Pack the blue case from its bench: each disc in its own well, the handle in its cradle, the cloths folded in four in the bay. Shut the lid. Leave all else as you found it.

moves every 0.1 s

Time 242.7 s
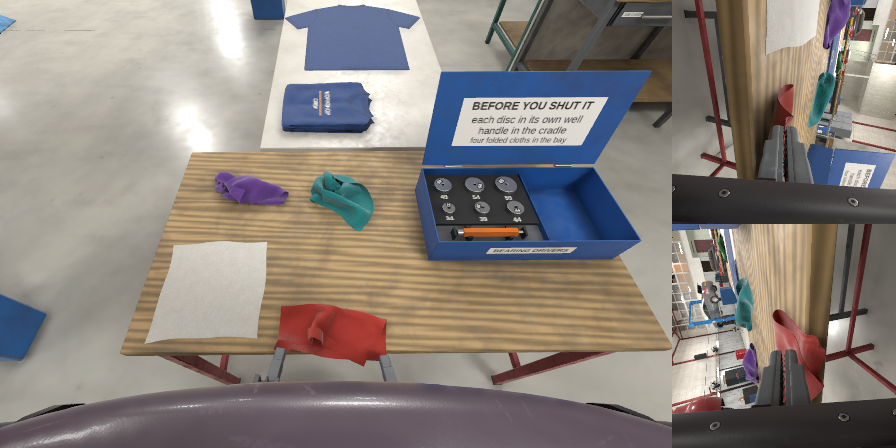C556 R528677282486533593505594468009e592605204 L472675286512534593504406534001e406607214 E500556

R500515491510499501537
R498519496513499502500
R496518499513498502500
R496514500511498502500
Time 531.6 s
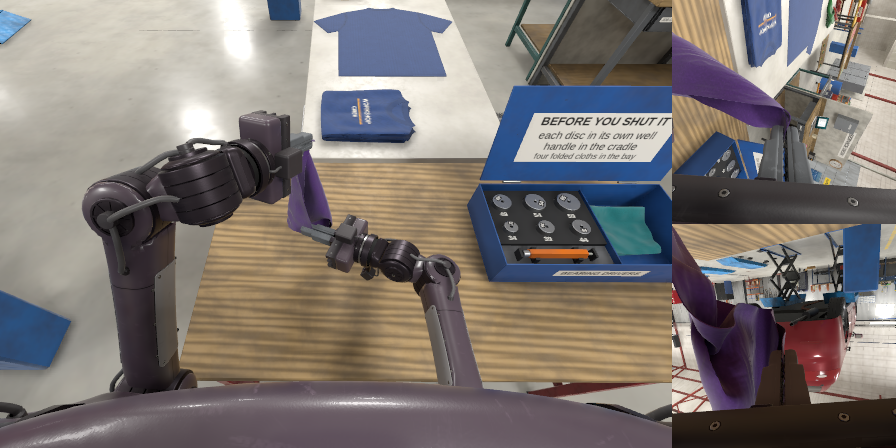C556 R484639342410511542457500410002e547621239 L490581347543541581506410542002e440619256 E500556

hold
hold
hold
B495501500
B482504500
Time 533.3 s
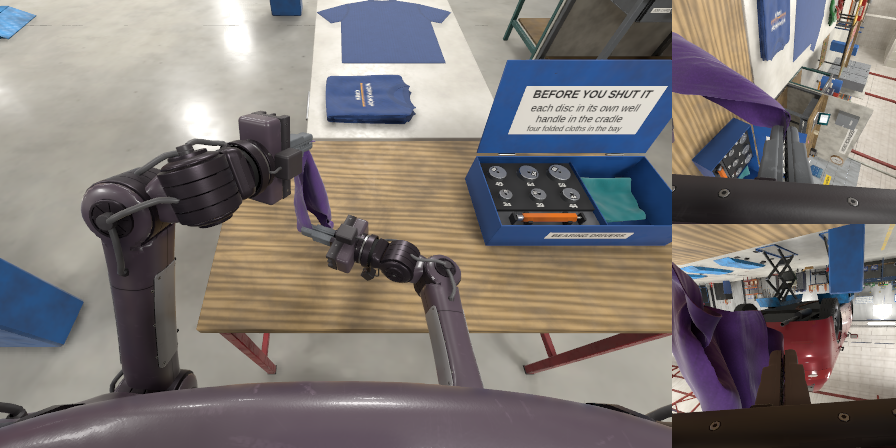C556 R484639342410511542457500410002e547621239 L490581347543541581506410542002e440619256 E500556

hold
hold
hold
hold
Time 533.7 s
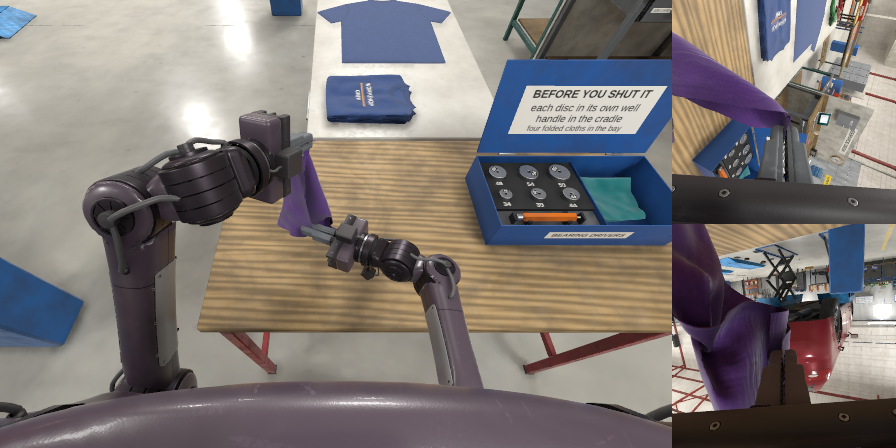C556 R484639342410511542457500410002e547621239 L490582347543541580506410543002e440619256 E500556

hold
hold
hold
hold
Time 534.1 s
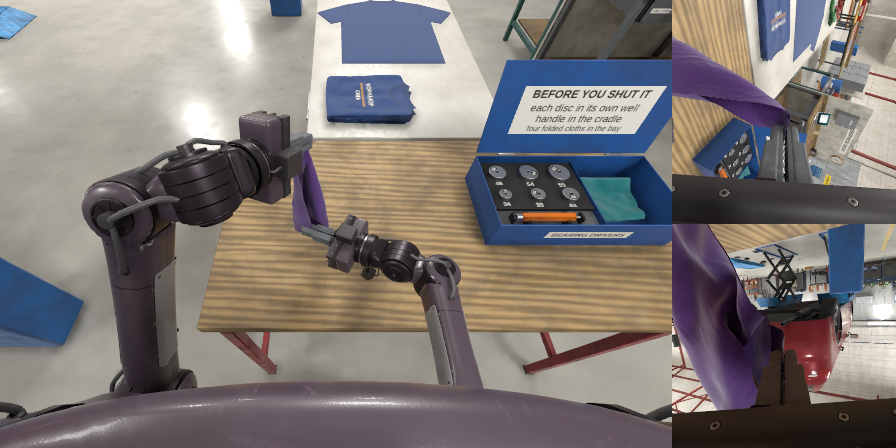C556 R484639342410511542457500410002e547621240 L490581347543541581506410542002e440619256 E500556

R502499501501501499500 L499500500499499498500
R503499501 L498500500498497495500
R505498502502502498500 L497499500496495491500
R507497503503503497500 L496499500495494489500
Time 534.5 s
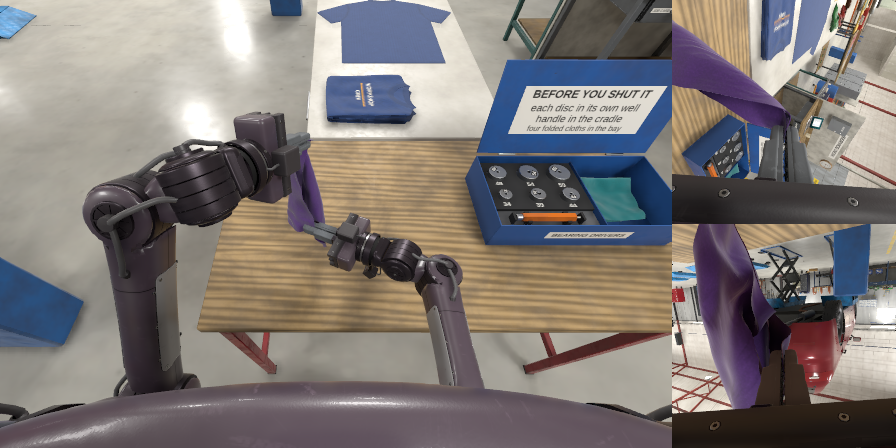C556 R486639343411512545455503411002e548621239 L489582348543540581495412547002e442619254 E500556

R508498503503503497500 L495500501494493488500
R509498504503503497500 L495500501494492487500
R509497505504503497500 L495500502494492487500
R508497505504503497500 L495500502494492487500
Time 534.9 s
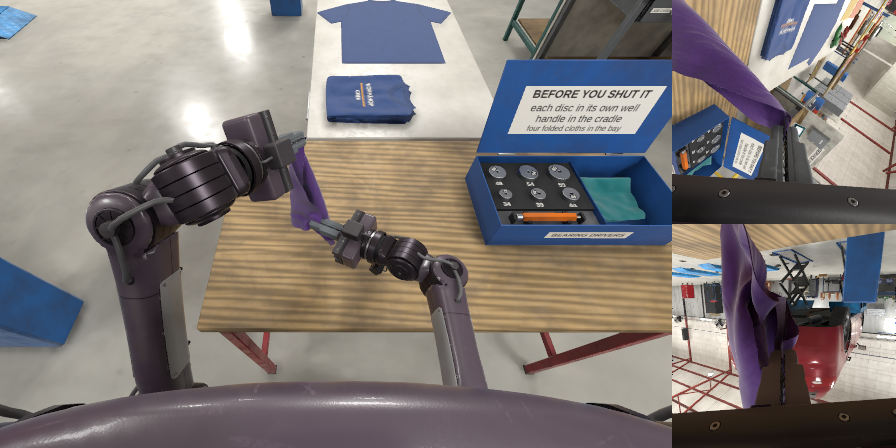C556 R489638346414514549452510413002e548621238 L487582349541540582473420553002e446620251 E500556

R508497505503503496500 L495500501494492487500
R508497505503503496500 L495500501493492487500
R508497504504503497500 L494499502494493487500
R508497505504503497500 L495500502494493487500
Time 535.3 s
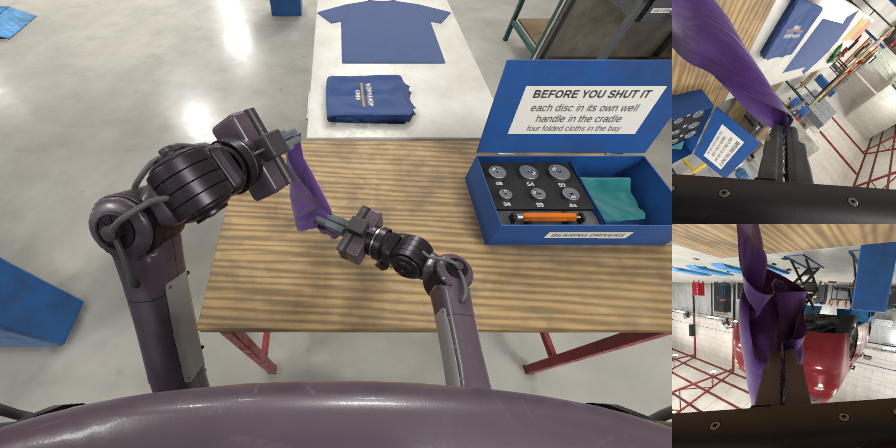C556 R493637348417516554449517416002e549621237 L484583350539540583451433556002e453620249 E500556

R507497505504503497500 L495501501494492487500
R507497505503503497500 L494501502494492487500e508499499
R507497504503504496500 L493501502494492487500e504498502
R506497504504504496500 L494501502494492487500e497498503
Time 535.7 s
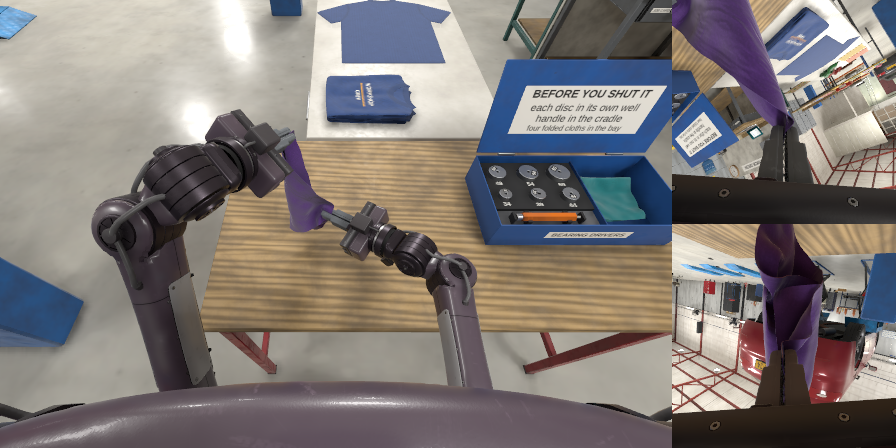C556 R496636351421517559446524420002e549621236 L482583352537540583432450554002e457620248 E500556

R505496505504503496500 L494501502494492487500e494500503
R505496505504503495500 L493501503494492487500e499500502
R506496505504503494500 L493502504494492487500e498500500
R506497505504503493500 L493503504495492487500e493500499
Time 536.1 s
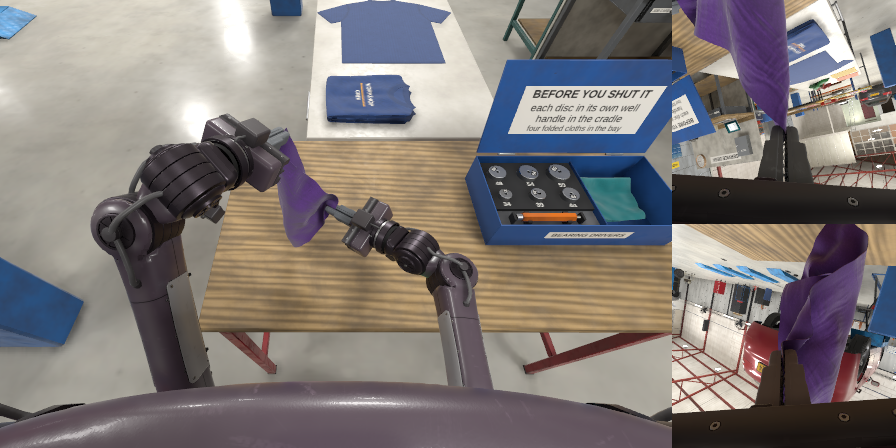C556 R498635353425520563445533424002e549621235 L479585354535541584418471549002e456620248 E500556

R505496505504503493500 L492503504495492487500e497501499
R504496504504503492500 L491503504495492487500e504499498
R504496505504503492500 L491503504494491487500e507499498
R505496505504503493500 L492503504494491487500e501500500
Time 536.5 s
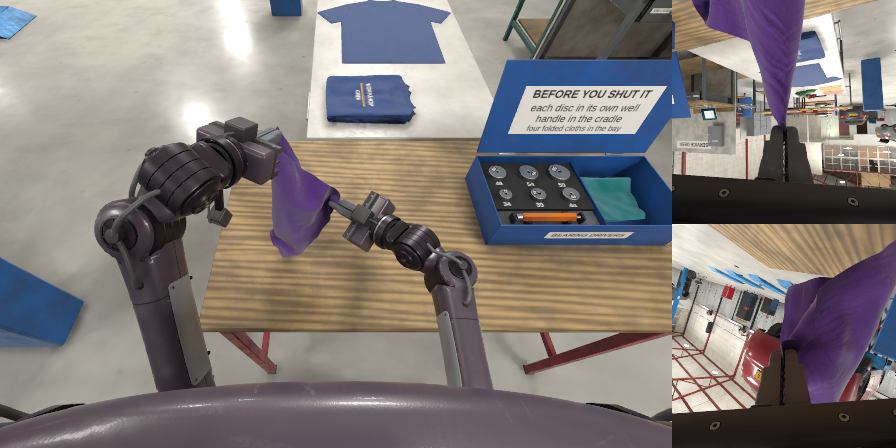C556 R500633356430525568446544428002e549621234 L475586356533541585408492539002e457620247 E500556

R505496505504503493500 L492503505495492487500e495500502
R504496505504504492500 L491503506495492487500e497500502
R503496506504504492500 L491504505495491487500e498499501
R503495506504503493500 L492504504495491487500e496500502
